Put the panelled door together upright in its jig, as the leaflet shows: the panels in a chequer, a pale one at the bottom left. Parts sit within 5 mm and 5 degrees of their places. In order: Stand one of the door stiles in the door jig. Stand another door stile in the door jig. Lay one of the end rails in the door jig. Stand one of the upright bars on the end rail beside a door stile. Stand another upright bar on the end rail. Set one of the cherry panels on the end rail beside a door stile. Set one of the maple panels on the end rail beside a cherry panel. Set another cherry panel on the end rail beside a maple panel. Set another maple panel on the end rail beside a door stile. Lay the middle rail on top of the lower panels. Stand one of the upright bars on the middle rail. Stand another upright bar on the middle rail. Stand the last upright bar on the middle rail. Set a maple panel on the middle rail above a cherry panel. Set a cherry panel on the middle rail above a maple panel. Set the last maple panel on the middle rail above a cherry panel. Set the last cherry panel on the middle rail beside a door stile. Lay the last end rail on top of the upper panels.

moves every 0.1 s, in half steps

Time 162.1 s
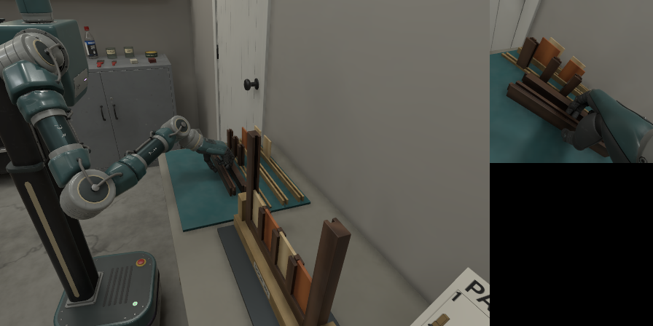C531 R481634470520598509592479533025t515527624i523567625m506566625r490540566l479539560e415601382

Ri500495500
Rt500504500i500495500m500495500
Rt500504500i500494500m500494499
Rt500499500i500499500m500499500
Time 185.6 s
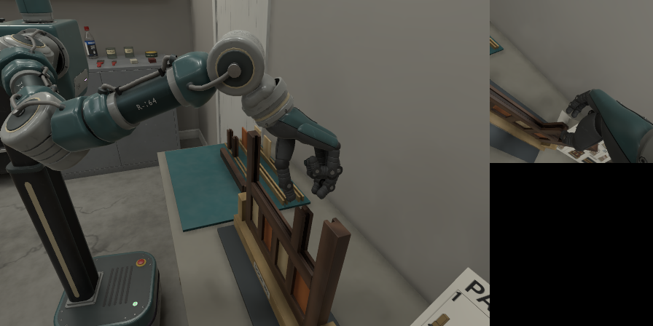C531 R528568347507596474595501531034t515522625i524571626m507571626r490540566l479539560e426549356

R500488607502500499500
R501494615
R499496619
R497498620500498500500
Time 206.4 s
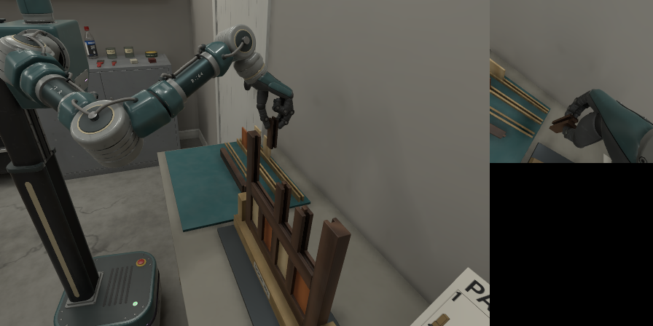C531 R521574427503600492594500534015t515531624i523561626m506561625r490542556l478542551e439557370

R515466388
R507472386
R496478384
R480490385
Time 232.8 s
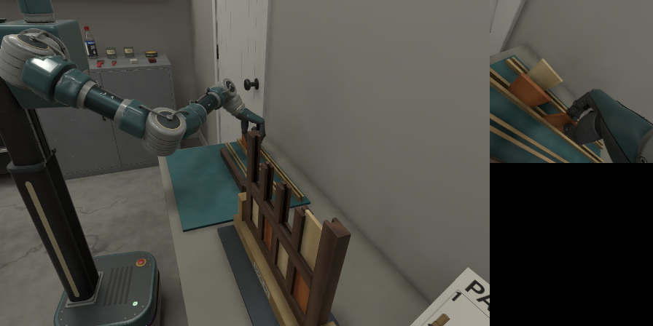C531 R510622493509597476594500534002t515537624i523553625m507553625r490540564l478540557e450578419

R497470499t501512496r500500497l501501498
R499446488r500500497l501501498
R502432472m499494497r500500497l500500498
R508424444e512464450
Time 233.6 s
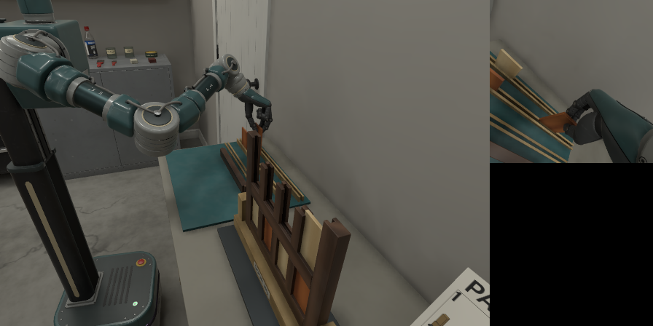C531 R514599473509597476594499534001t515537624i524553625m506553625r490541558l479541552e452569402

R511430403
R510432401
R511434398r499502499e480462429
R512434397e477460431
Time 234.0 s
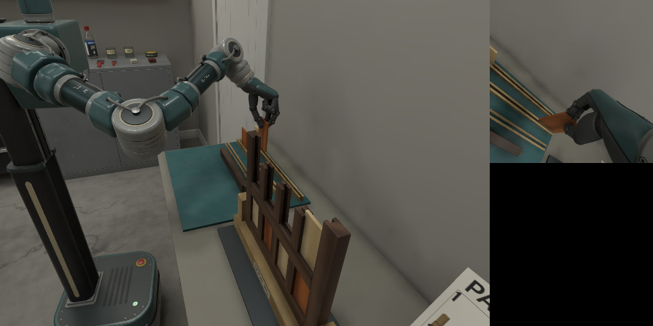C531 R517584450509597476594500534001t515537624i524553625m506553625r490543556l478542551e449562387

R511436396
R509438397
R509440397
R508442395
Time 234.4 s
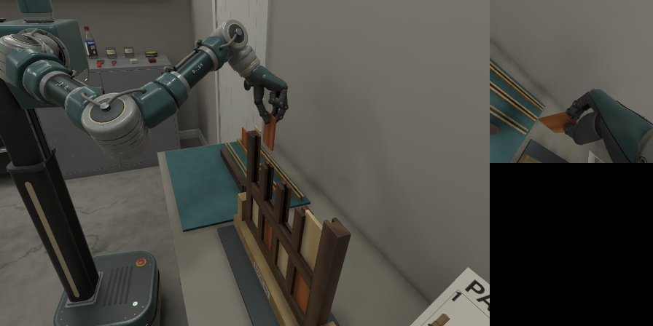C531 R520572429509597476594500534001t515537624i524553625m506553625r490543555l478542551e443556375

R509442392
R508444391
R508448391
R506452392
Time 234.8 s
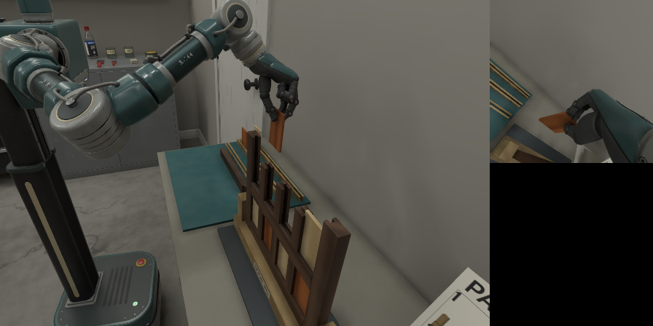C531 R522561406509597476594500534001t515537624i524553626m506553625r490543555l478542551e437550366

R505454390
R503458387e470472467
R500462384
R498466383
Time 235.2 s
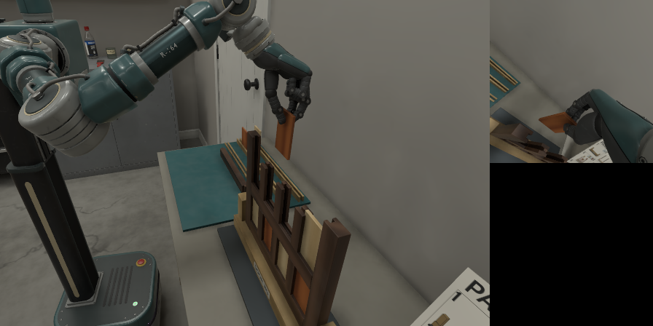C531 R524553383509597476594500534001t515537624i524553626m506553625r490543555l478542551e431545359

R499472385
R496476384
R496480384
R495484397t502512496i498493497m500495498
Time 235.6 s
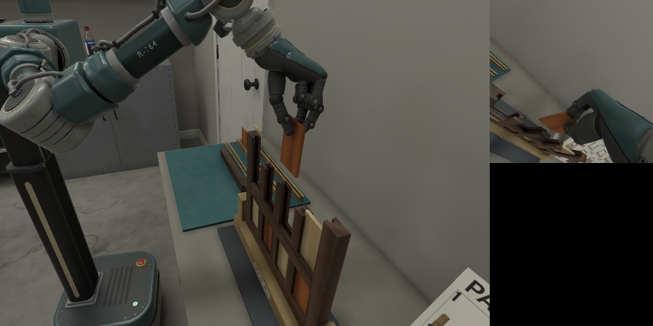C531 R524549362509597476594500534001t515537624i524553625m506553625r490543555l478542551e427542356

R496496416
R497512449
R497522478
R498518497
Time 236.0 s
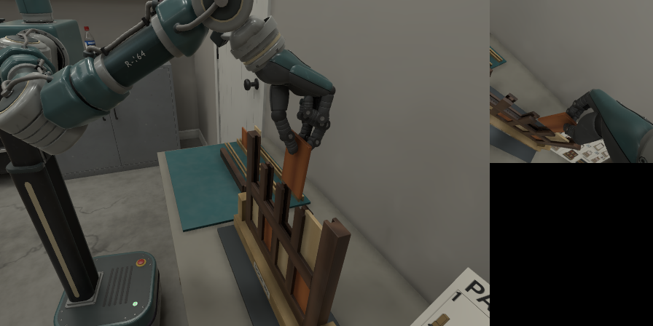C531 R524552350509597476594500534001t515537624i524553625m507553625r490543555l478542551e426542355

hold
hold
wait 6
R498500504499500498500
R498504504499500496500
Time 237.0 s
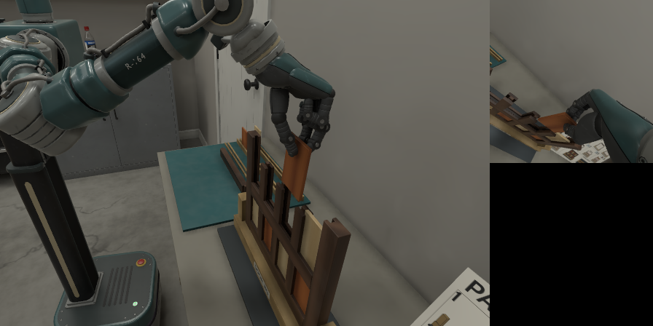C531 R524552350509597475594500534001t515537624i524553625m507553625r490543555l478542551e425542354

R497508502500502493500
R496512501500502493500
R497514502
R497514502
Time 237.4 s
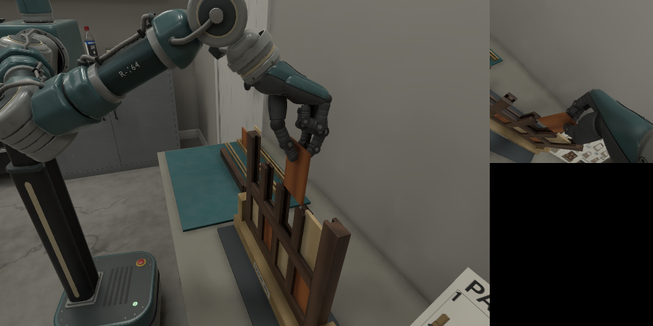C531 R524555350513596475594496533001t515537624i524553625m507553625r490543555l478542551e422544353

R497510502499500498500
R497508502
hold
hold
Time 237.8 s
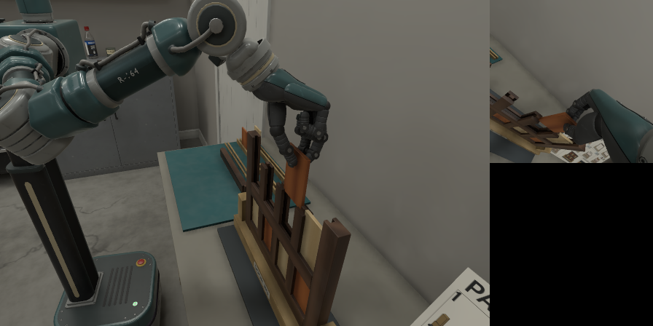C531 R524557350513596475594496533001t516537624i524553625m507553625r490543555l478542551e421544352

hold
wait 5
R497508502
R497520502
R497538502
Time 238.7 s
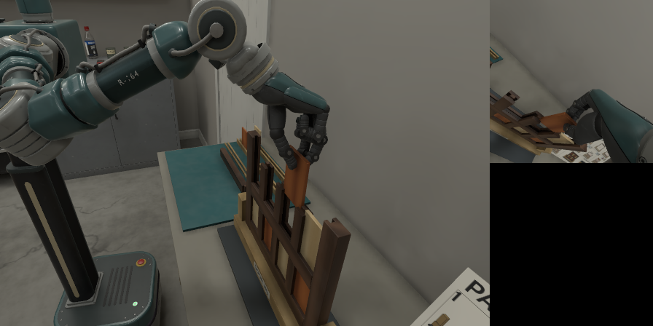C531 R524559350513596475594496533001t516537624i524553625m507553625r490543555l478542551e421545352

R497550502t503512497i498494498m499494497
R497560502
R497560502
R497554502
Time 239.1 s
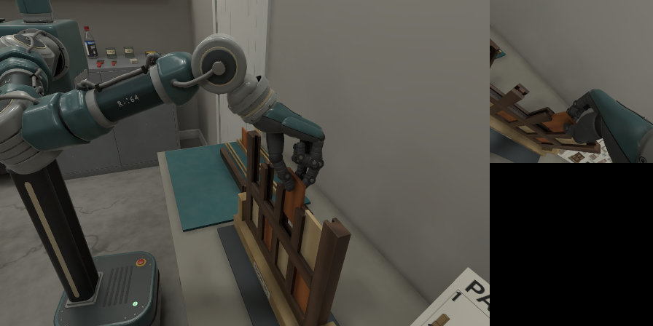C531 R524570350513596475594496533001t516537624i524554626m506554625r490543555l478542551e417548350

R497544502e489506495
R497530502e492498496
R497520502e496498498
Re501504502
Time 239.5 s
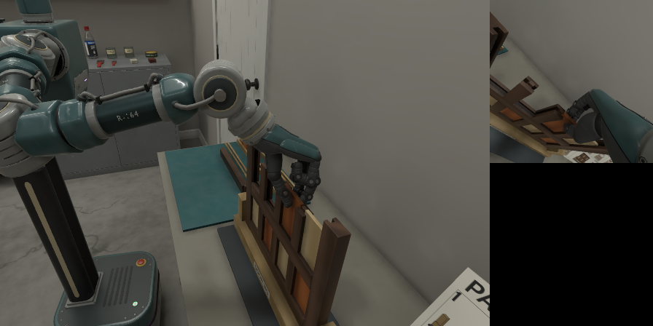C531 R524577350513596475594496533001t516537624i524553626m506554625r490543555l478542551e415548349

hold
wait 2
Rt501506498i499497499m500497499
Rt501500500i500499500m500499500
Rt500499500i500501500m500501500
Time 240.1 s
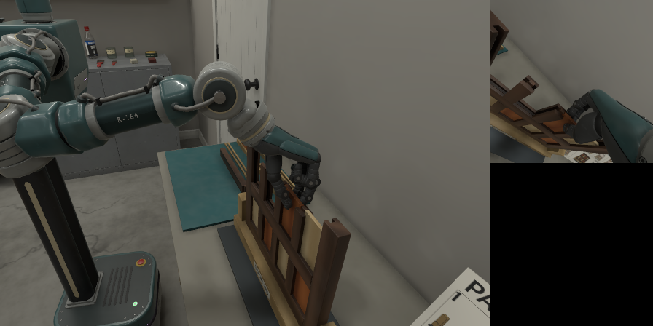C531 R524577350513596475594496533002t515537624i523554626m506554626r490543555l478542551e415548349

Rt500499500i500502500m500502500
Rt500498500i500503500m500503500
R497498502t500498500i500503500m500503500
Rt500493500i500509500m500509500r500498504l500499503
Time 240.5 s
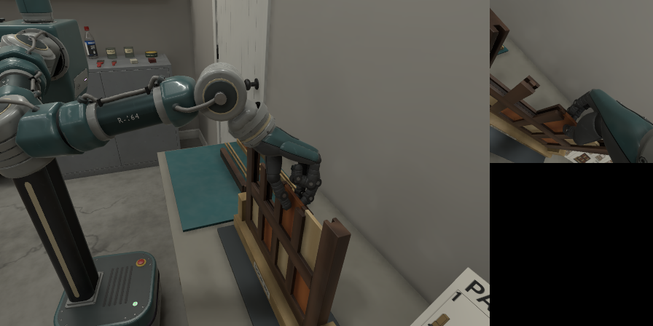C531 R524578350513596475594496533008t515534625i523557626m506557626r490543555l478542551e415548349

Rt500495500
Rr500498507l501498506
Rl501499503
Rr500500504
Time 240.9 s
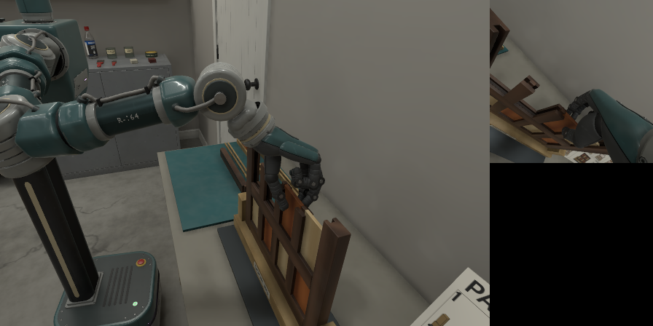C531 R524578350513596475594496533020t515529625i523564626m506565626r490541561l478540556e415548349

Rl500500502
Rr500500502
Rr500500502
Rl501500502
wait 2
R497486502
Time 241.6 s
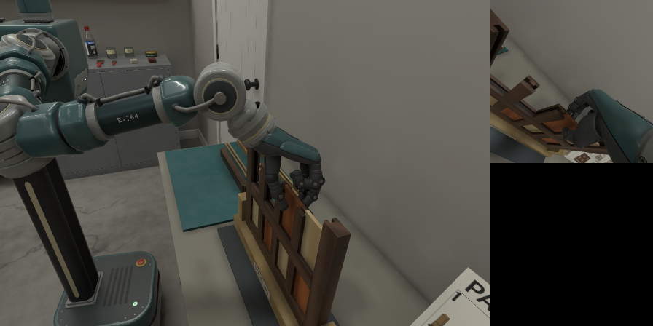C531 R524578350513596475594496533021t515529625i523565626m506565626r490541566l479539559e415548349

R496470505
R496452519
R499448542
R502456571501500502500
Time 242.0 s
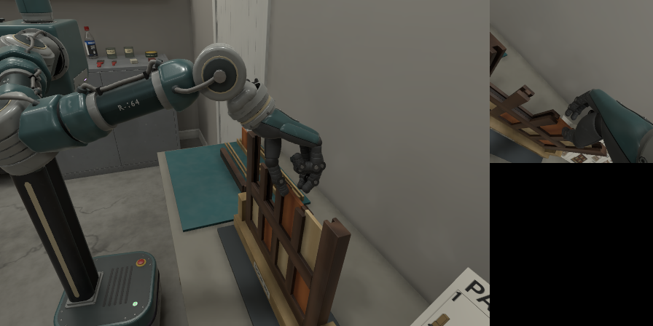C531 R524570353513596475594496533021t515529625i523565626m506565626r490541566l479539559e417547350

R502472595502498503500
R502482613504498502500
R503486619504500502500
R501490623504500502500
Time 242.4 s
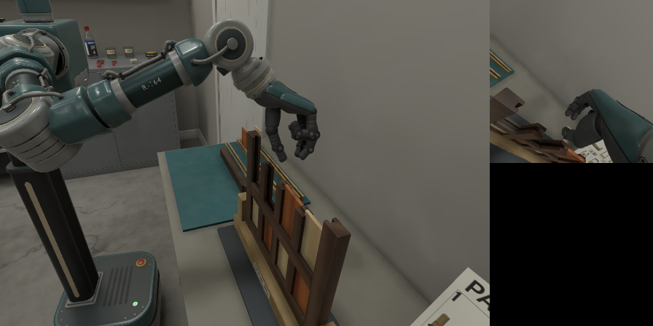C531 R525566374512597477594496534021t515529625i523565626m506565626r490541566l479539559e424549354

R501494623502500503500e545506534
R499498622502500503500e540506533
R496502622
R494508623503500501500
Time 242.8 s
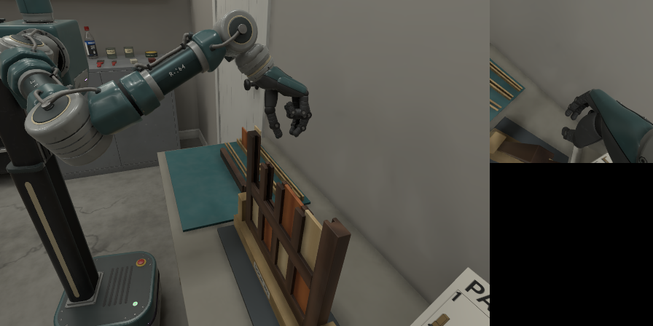C531 R525566398510597479594498533021t515529625i523565626m506565626r490541566l479539559e432550361

R496512622503500501500
R493518621
R492522619501498502500
R489526619
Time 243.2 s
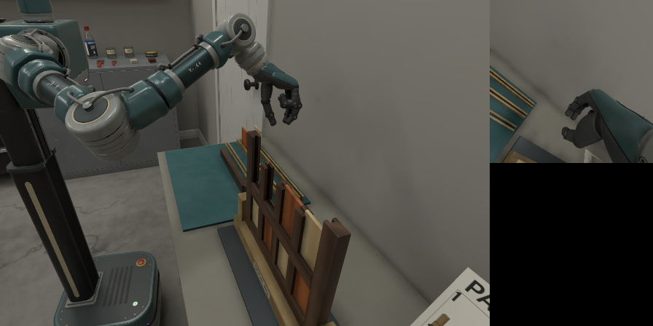C531 R524569422510598480594498534021t515529625i523565626m506565626r490541566l479539559e441554371

R488530617501500502500
R488532617e536514560
R490534616501500502500
R488534614
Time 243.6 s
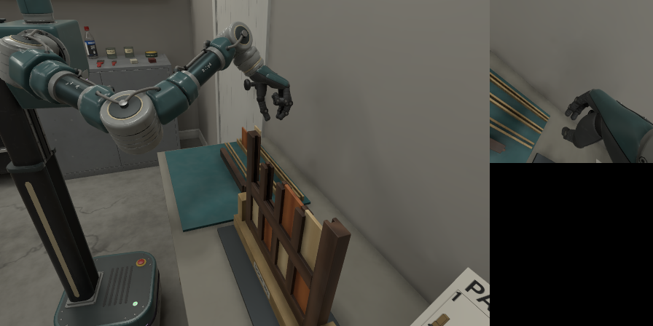C531 R522575442509598480594498534021t515529625i523565626m506565626r490541566l479539559e448557384

R488538614
R488538614503500501500
R488540614
R487542613
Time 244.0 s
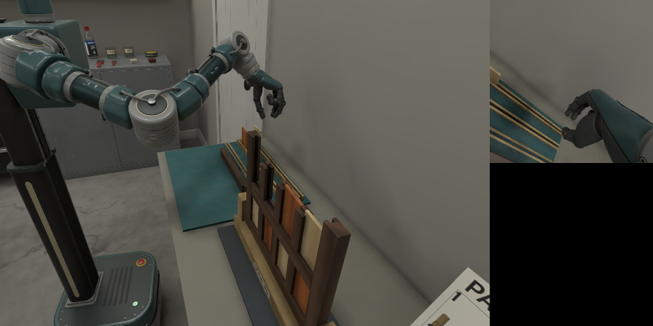C531 R520582465508598482594499534021t515529625i523565626m506565626r490541566l479539559e454561400

R487544613
R489544612e511510584
R489546612503500501500
R488546610
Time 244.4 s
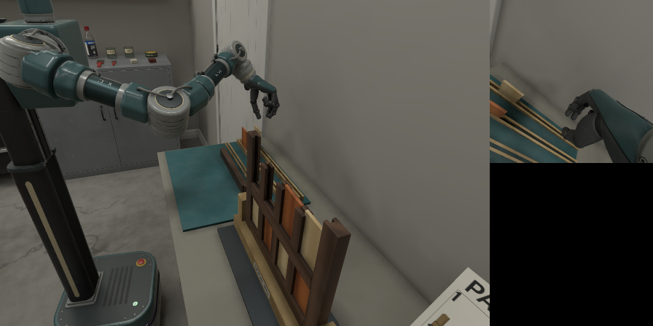C531 R518592490507598483594499534021t515529625i523565626m506565626r490541566l479540559e456564417

R488548610
R488548610501498502500
R488548607
R490552592
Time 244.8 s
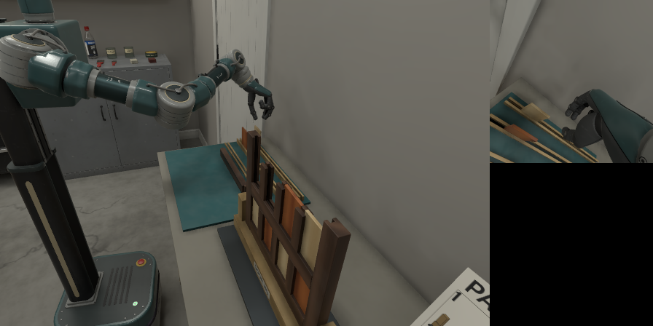C531 R516602512506598483594500534021t515529625i523565626m506565626r490541566l479540559e454566437

R491552569502500499500
R494546538e487508538
R496536515e495502513
R498518501e500498500
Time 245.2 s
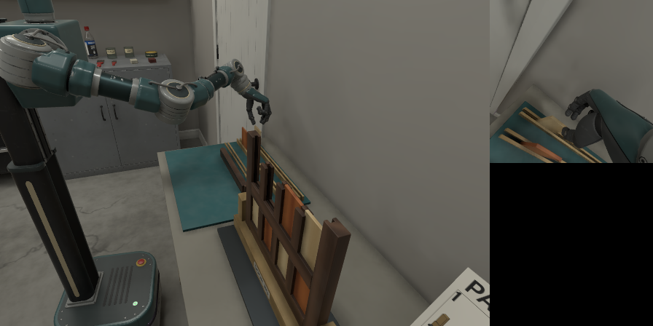C531 R515611522506599484594500534021t515529625i523565626m506565626r490541566l479540559e452568446

R497506499e501498502
Re500498500
hold
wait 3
R499500498
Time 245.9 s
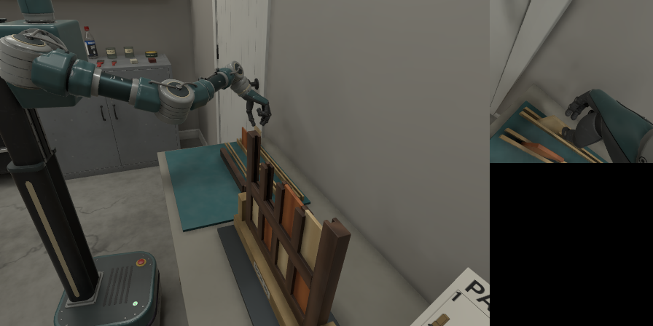C531 R515613522506599484594500534021t515529625i523565626m506565626r490541566l479540559e452567445

hold
hold
R497498499
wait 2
R497508499
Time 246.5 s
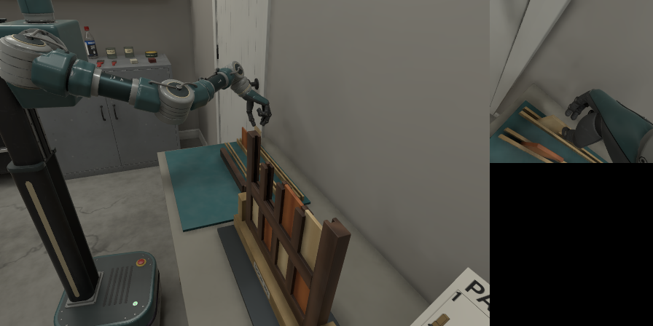C531 R515613521506599484594500534021t515529625i523565626m506565626r490541566l479539559e452568445

R497520499
R496532501
R497532502e496504505
R497530502e499498503
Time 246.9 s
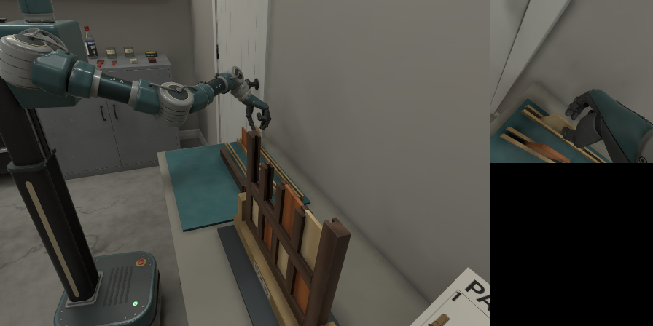C531 R515618522506599484594500534021t515529625i523565626m506565626r490541566l479540559e451569445

R497522499e501494502
R497512499
hold
R498500501
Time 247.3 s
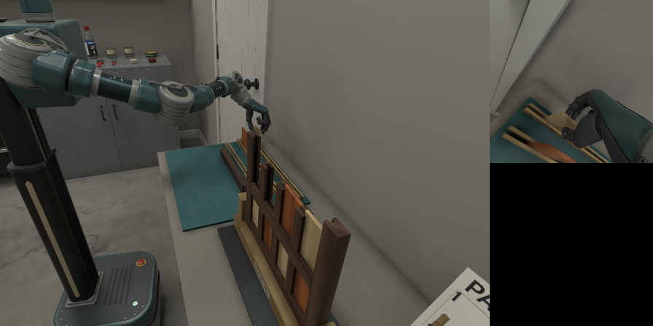C531 R515621521506599484594500534021t515529625i523565626m506565626r490541566l479539559e451569445

hold
hold
Rt500506500i500493500m500494500
hold
Rt500506500i500493500m500494500
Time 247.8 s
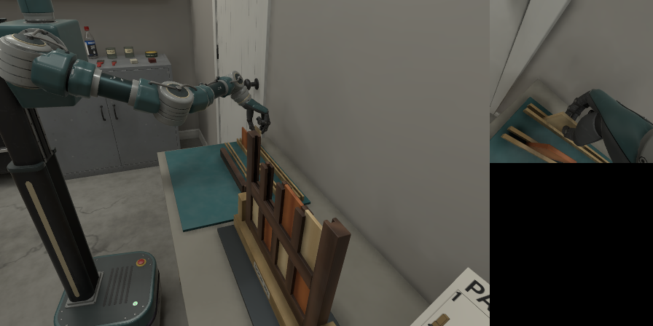C531 R515621522506599484594500534012t515533625i524560626m506560626r490541566l479540559e451569445

Rt500505499i500493499m500494499
Rt500505500i500493500m500494500
Rt500504500i500494500m500494500
Rt500501500i500497499m500499500
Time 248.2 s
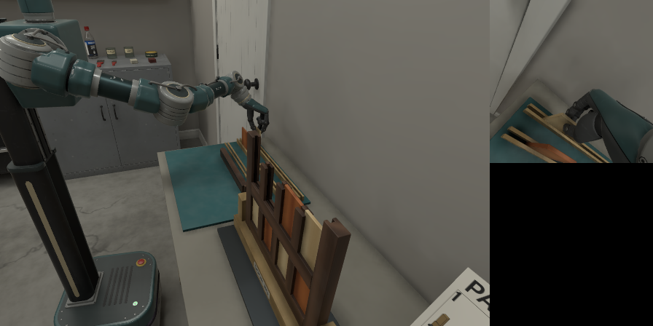C531 R515621522506599484594500534004t515536625i524554627m507555626r490541566l479540559e451569445

Rt500506498i499496498m499498498l500500499
Rt501512495i498495497m499497497r500500497l500500497
Rt501516494i498495497m499495497
R497492499i499496497m500496498r500500497
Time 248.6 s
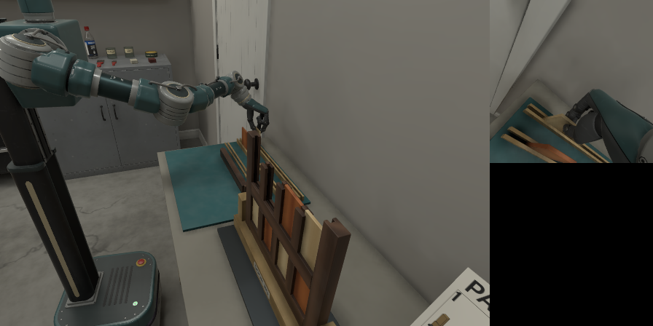C531 R515621522506599484594500534002t515535625i523552626m506553624r490541564l478540558e451569445

R497480499r500500497l501501498
R498460494t502514495i499494497l501501498
R499440481r500500497l501501498
R501430456r500501497l500500498
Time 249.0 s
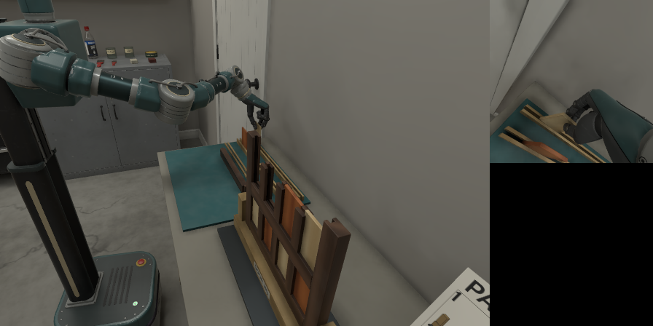C531 R515615520506599484594500534001t515537624i524554626m506554625r490541561l479541555e453566443

R502432428
R505436407t501512496r500501497l500500498e520480412
R504438400e515478405
R504436400e509476407
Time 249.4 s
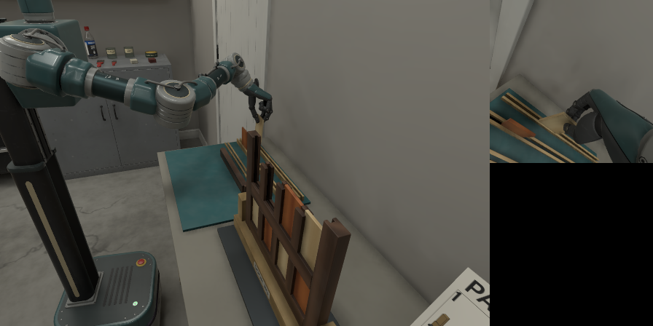C531 R516603506506599484594500534001t515537624i524553626m506554625r490542558l478541552e457563426

R504438400r500501499l500501499e502478411
R503438398
R504440396
R504442396
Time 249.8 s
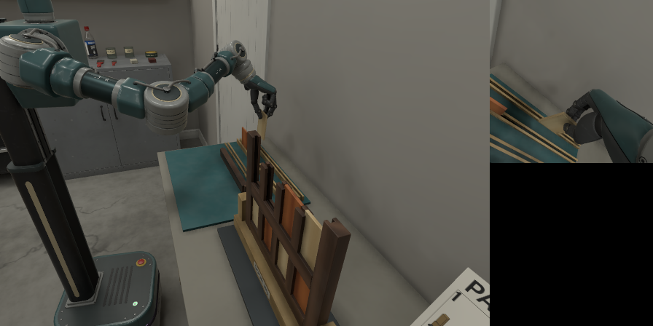C531 R518591485506599484594500534001t515537624i524553626m506554625r490542556l478542551e456559408

R504444396
R504444396
R503444394e476470419
R503446394
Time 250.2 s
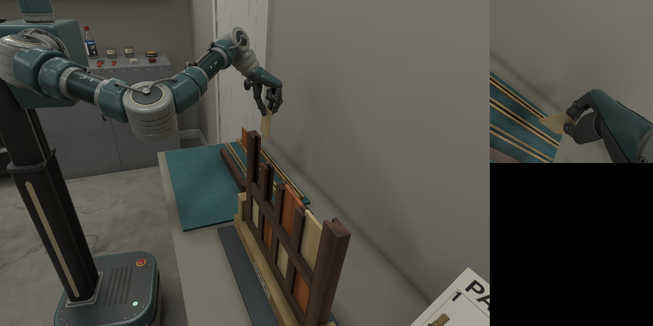C531 R519579461506599484594500534001t515537624i524553626m506554625r490542556l478542551e453554391

R503448394
R503450394
R502452392
R500452391
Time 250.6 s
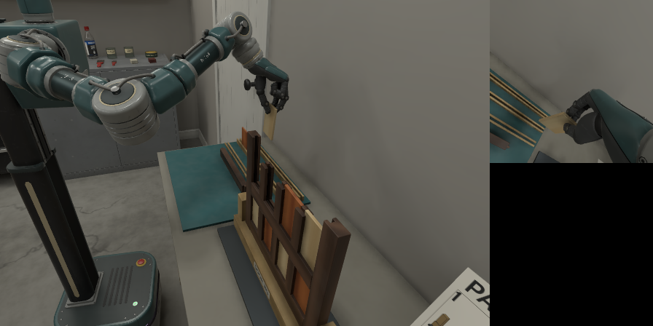C531 R521569439506599484594500534001t515537624i524553626m506554625r490542556l478542551e446549377

R499454389
R497456389
R495460390
R494462388e456476450
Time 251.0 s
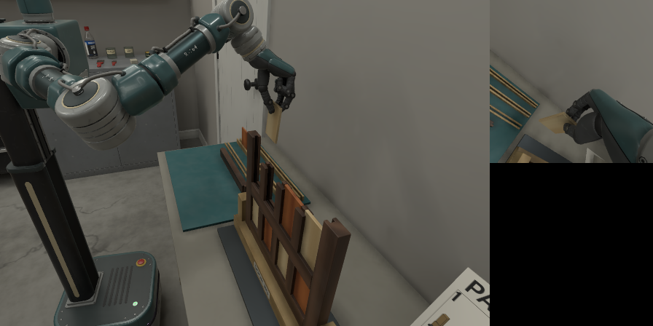C531 R521560416506598484594500534001t515537624i524553626m506554625r490542556l478542551e438546366

R491462387e457478454
R490464386500502500500
R487468388
R487470385
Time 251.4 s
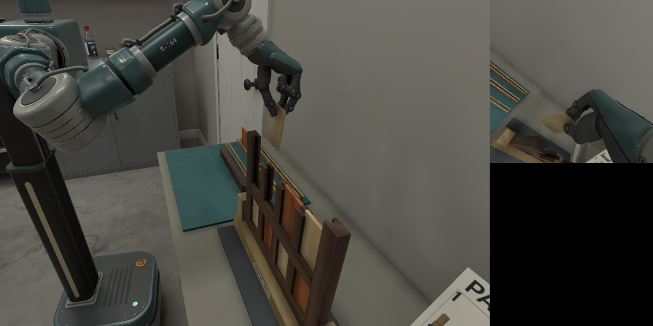C531 R520554396506599484594500534001t515537624i524553626m506554625r490542556l478542551e430542358

R485470386
R486474394
R488484409
R491500434
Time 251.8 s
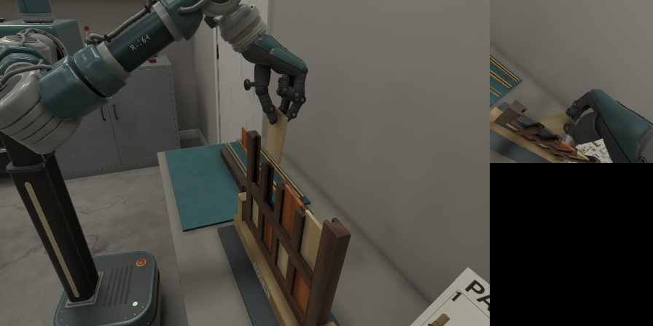C531 R518549374506599484594500534001t515537624i524553626m506554625r490542556l478542551e423540353

R495516467
R496520491
R497512502
hold
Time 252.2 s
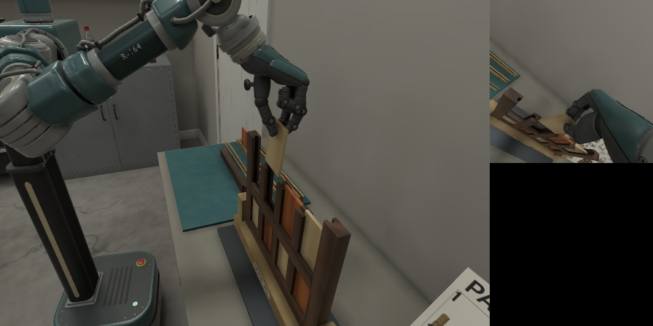C531 R518552367506598484594500534001t515537624i524553626m506554625r490542556l478542551e421541351

hold
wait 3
R498496504
hold
hold
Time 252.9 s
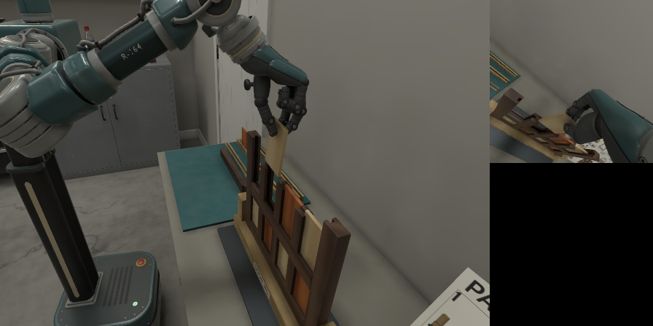C531 R518552367506598484594500534001t515537624i524553626m506554625r490542556l478542551e421541352

hold
R495500503499498498500
R496502505498498497500t502512496i498492496
R498504504498498494500
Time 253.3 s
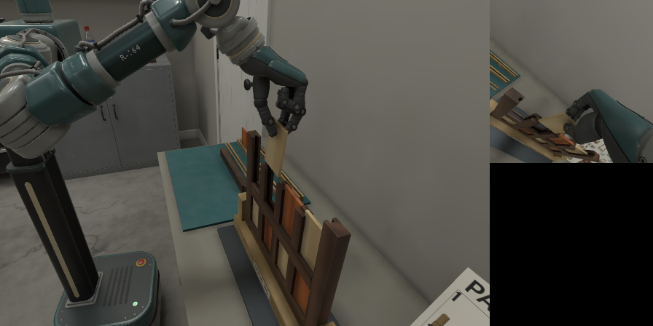C531 R518552367507598483594499534001t515537624i524553626m506554625r490542556l478542551e421541351

R498504504497498492500
R497506502497498492500
R497508502497498495500
R498510501498498497500
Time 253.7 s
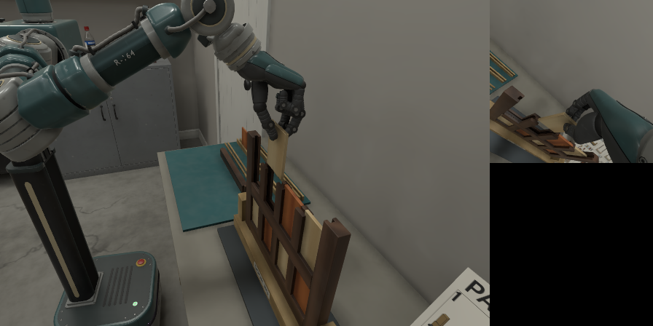C531 R518554367512598481593496536001t516537624i524553625m506554625r490542556l478542551e418542350

R498512504
R497512502
R497508502
hold
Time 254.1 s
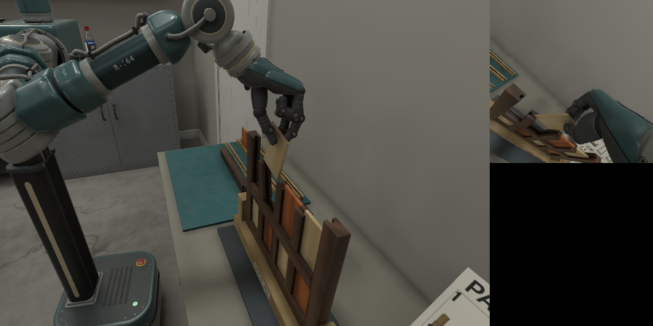C531 R518556368512597481593495536001t515537624i524553625m506554625r490542556l478542551e417542349

Ri498494498m499494497
R497500502
hold
hold
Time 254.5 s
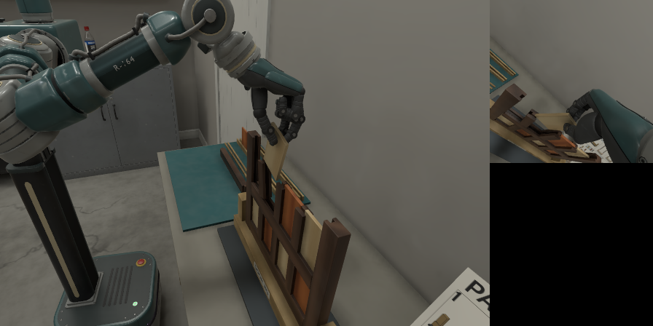C531 R518556368512597481593495536001t515537624i524553625m506554625r490542556l478542551e417542349

hold
R497494502
R497488502
R497480502
R497476502
